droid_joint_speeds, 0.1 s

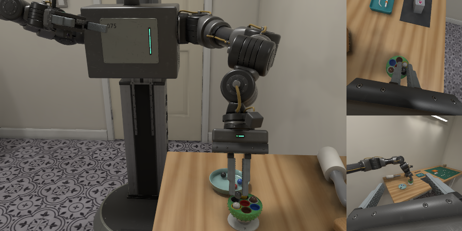R joints 125 49 -112 144 0 -30 -83, 441 -46 360, 50 86 -7, 85 -47 25, 110. L joints 88 31 -77 53 -67 -18 -77, 779 345 80, 53 -1 -85, -3 -100 0, 14. Torso joints 675. Camera 1322 260 474, -92 -8 -39, -8 100 -2

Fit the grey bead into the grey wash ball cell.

[0.00, 0.00, 0.00, 0.01, 0.00, 0.00, 0.00, 0.00, 0.01, 0.02, -0.02, 0.01, -0.06, 0.12, -0.14, 1.00, 0.001]
